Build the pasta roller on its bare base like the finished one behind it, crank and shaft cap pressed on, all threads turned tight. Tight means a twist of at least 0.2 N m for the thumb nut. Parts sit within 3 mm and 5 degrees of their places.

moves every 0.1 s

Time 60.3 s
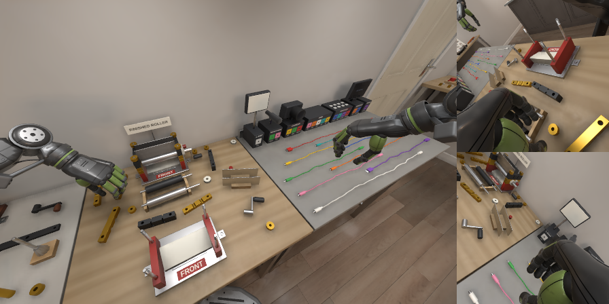C542 R583579328500600500429500570030t515524624i521569625m504569625r488569622l472571609e630544245 L402609319501600502400501506032t515476624i521430626m504430626r487429621l472427609e366557251

L459517521500484500500
L459517521500484501500
L458517521500484502500
L460517521500485501500e503503517
L464515519500487501500
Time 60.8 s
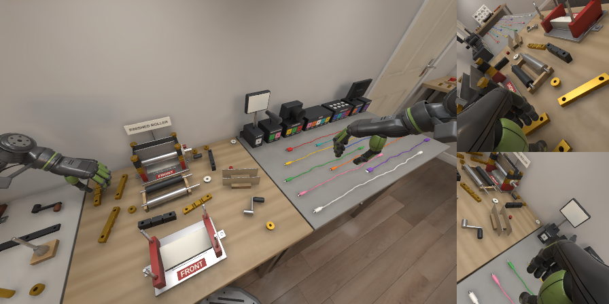C542 R583579328500600500429500570030t515524624i521569625m504569625r488569622l472571609e630544245 L379619331501600501403501476032t515476624i521430626m504430626r487429621l472427609e368560257

L473510515501489501500
L482507508500492501500
L491502503
hold
hold
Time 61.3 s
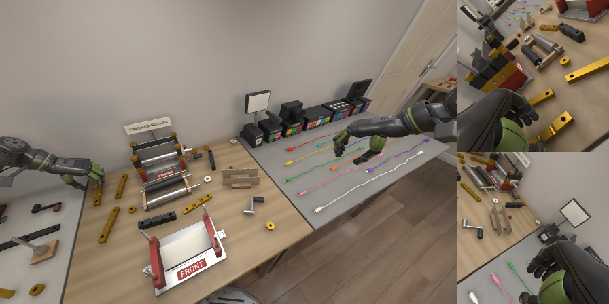C542 R583579328500600500429500570030t515524624i521569625m504569625r488569622l472571609e630544245 L370623335500600501407500464032t515476624i521430626m504430626r487429621l472427609e369561261

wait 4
L501498500
hold
hold
L501499499
hold
L501503498
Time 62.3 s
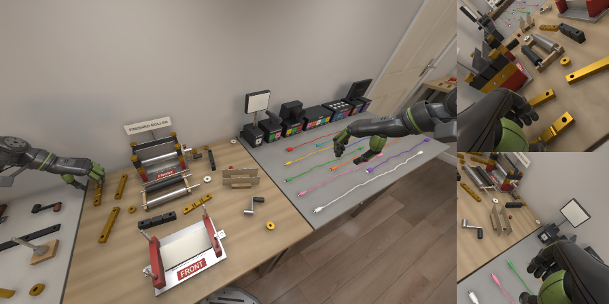C542 R583579328500600500429500570030t515524624i521569625m504569625r488569622l472571609e630544245 L370623336500600501407500464032t515476624i521430626m504430626r487429621l472427609e369561261

L500510498
L500515499
L500516499
L501514499t500495500i500506500m500505500r500504500l500505500
L500511499
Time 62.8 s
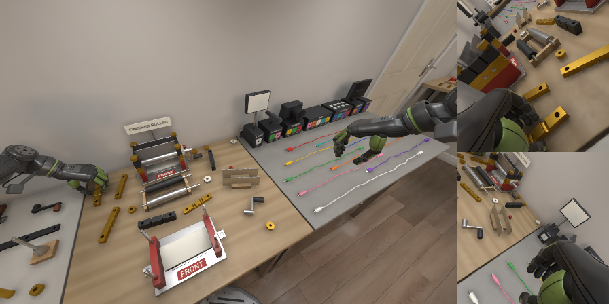C542 R583579328500600500429500570030t515524624i521569625m504569625r488569622l472571609e630544245 L370631335500600501407500464027t516474624i521433626m504432626r487430621l472429609e370563263

L500507499i500506500m500506500r500504500l500505500
Lt499496500i500506500m500506500r500504500l500505500
L501499499t499496500i500506500m500506500r500504500l500506500
Lt500496500i500501500m500506500r500504500l500506500
L500499499t500500499m500506500r500504500l500506500
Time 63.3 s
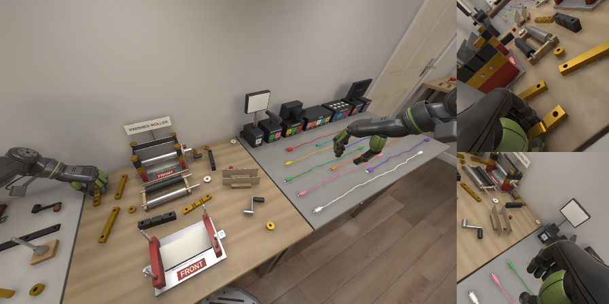C542 R583579328500600500429500570030t515524624i521569625m504569625r488569622l472571609e630544245 L370633336500600501407500464016t515470625i521438626m504440626r487437621l472438609e370564263

Lt500498499i500503499m500501499r500506500l501508500
Lt501492498i500507498m500502498r500509500
Lt501484496i500510497m500503498
Lt502481494i500510497m500504498
L501494499i499510497
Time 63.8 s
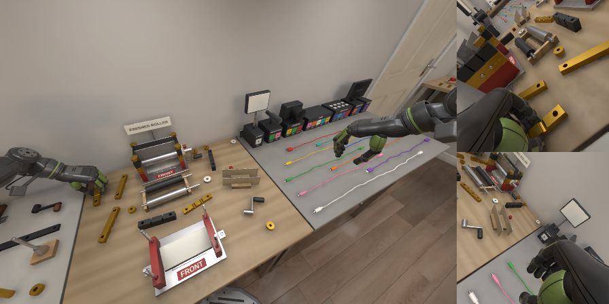C542 R583579328500600500429500570030t515524624i521569625m504569625r488569622l472571609e630544245 L370633335500600501407500464013t516469624i521440626m504441625r487444622l473445609e370564263

L501485499r501503499
L507477497501501500500t500483495i499511496m500504498
L519475493501503500500i500512496
L532478489500505500500
L541483486500506501500
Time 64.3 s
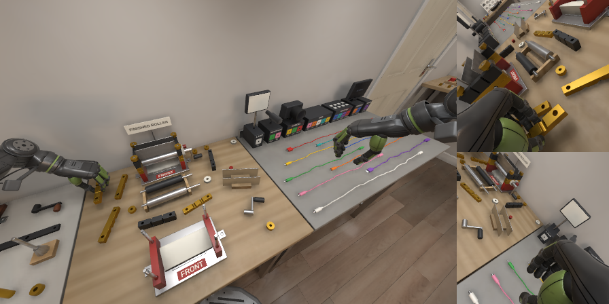C542 R583579328500600500429500570030t515524624i521569625m504569625r488569622l472571609e630544245 L380623332499600501405500470013t516469624i521440626m504441625r488444622l473445609e368560257

L546485484501507501500
L547485484501508500500
L546486484500507500500
L546487484500507500500
L545486484500507499500
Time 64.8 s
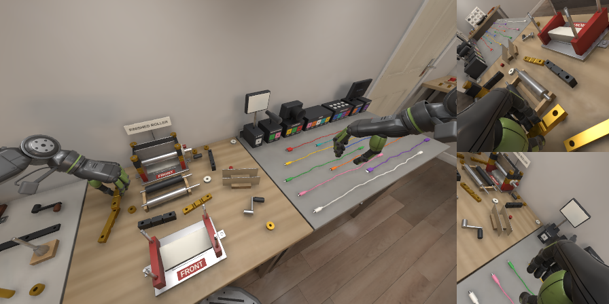C542 R583579328500600500429500570030t515524624i521569625m504569625r488569622l472571609e630544245 L405616324498600502401498483013t516469624i522440626m504442625r488444622l473445609e366558251

L543487485500507500500
L535489488501506500500
L526491491501504499500
L515494494500502499500
L506497497
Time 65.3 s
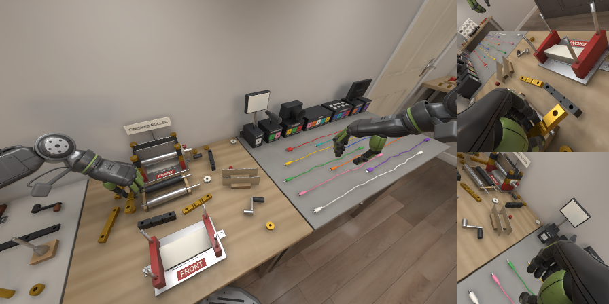C542 R583579328500600500429500570030t515524624i521569625m504569625r488569622l472571609e630544245 L419612320498600503400498491013t516469624i522440626m504442625r488444622l473445609e366558251

L501498498500501500500
L500499499
L500499499500500500500
Lt499483494m500503499r500504498
hold
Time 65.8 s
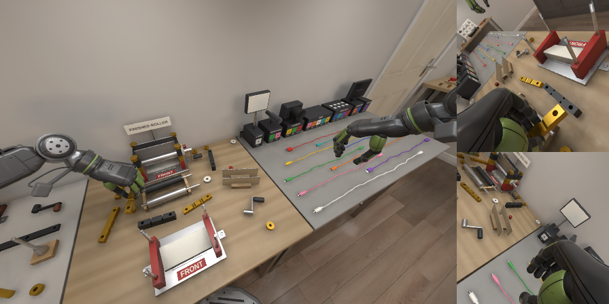C542 R583579328500600500429500570030t515524624i521569625m504569625r488569622l472571609e630544245 L419612319498600503400498491013t516469624i522440626m504441625r487444622l473445609e366558251

hold
hold
B500500503
B499497513
B498494528
L501498498 B498491542
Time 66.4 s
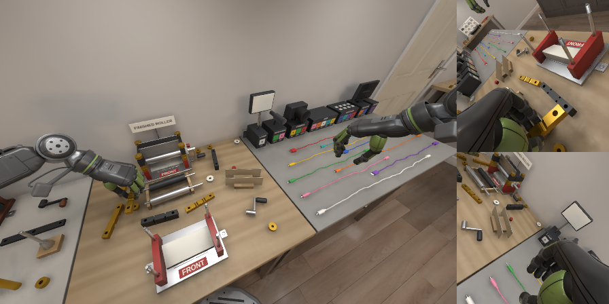C542 R583579328500600500429500570030t515524624i521569625m504569625r488569622l472571609e630544244 L419612319498600503400498491013t515469624i522440626m504441625r487444622l473445609e367558251

B498488553
B498486561
B497484567
B497484571
B497484572
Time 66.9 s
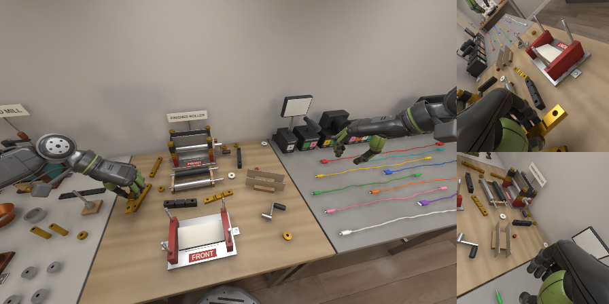C542 R583579328500600500429500570030t515524624i521569625m504569625r488569622l472571609e630544245 L419612319498600503400498491013t515469624i522440626m504441625r487444622l473445609e366558251

B498485569
Lt498483495 B498486563
B498488554
B498490543
B499493530
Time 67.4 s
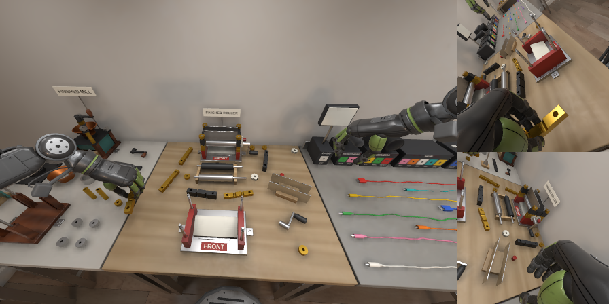C542 R583579328500600500429500570030t515524624i521569625m504569625r488569622l472571609e630544245 L419612319498600503400498491013t515469624i521440626m504442625r487444622l473445609e366558251

B499496516
hold
hold
hold
hold
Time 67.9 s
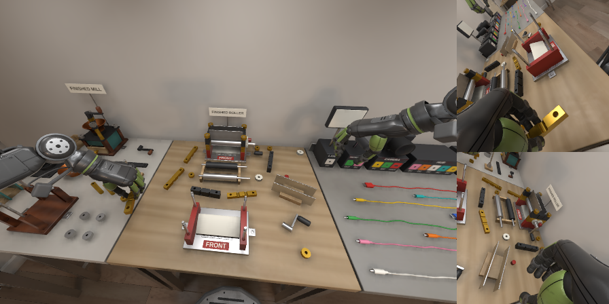C542 R583579328500600500429500570030t515524624i521569625m504569625r488569622l472571609e630544245 L419612319498600503400498491013t515469625i521440626m504442625r487444622l473445609e366558251

hold
Lm501502499
hold
hold
L511493496500502500500
L523487492500504500500
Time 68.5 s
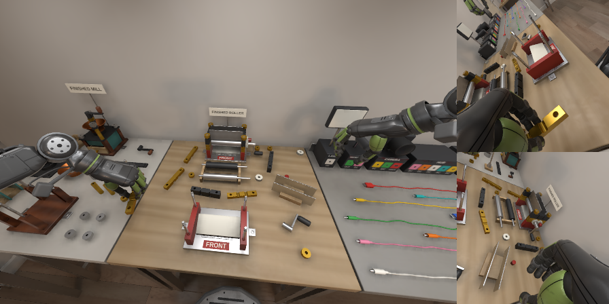C542 R583579328500600500429500570030t515524624i521569625m504569625r488569622l472571609e630544245 L423611318498600503400498493013t514469625i521441626m505441625r487444622l473445609e367558252

L535481488501506501500
L543477485501507501500
L547475484500507500500
L548475484500508500500
L548477484500508501500
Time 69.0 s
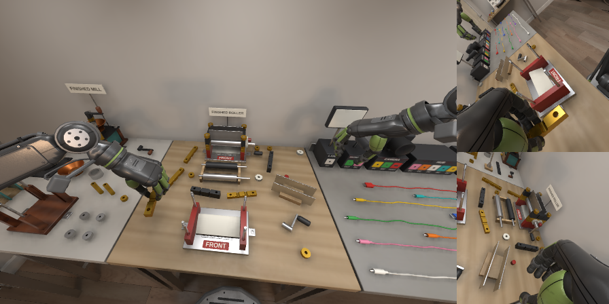C542 R583579328500600500429500570030t515524624i521569625m504569625r488569622l472571609e630544245 L446599311497600504400497507013t514469625i521441626m505441625r487444622l473445609e369559262

L549479484500508500500e517499538
L548483484501508500500t500482494i499511496m500501500e520497539
L544489484501507500500e522499537
L532499488500505500500e516501526
L517505493500503500500e511503515
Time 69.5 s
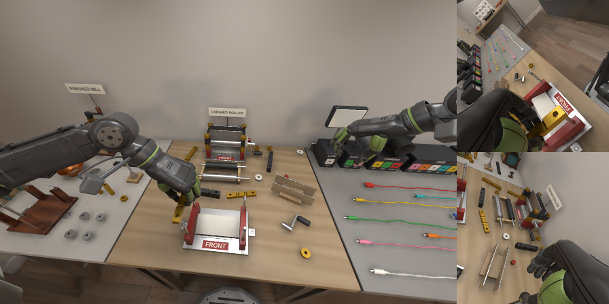C542 R583579328500600500429500570030t515524624i521569625m504569625r488569622l472571609e629544244 L468595304496600505402495519014t515469624i521440626m505441625r487444622l473445609e378559281

L506505496e505503506
Le501503501
L499498499
hold
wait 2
L499499500
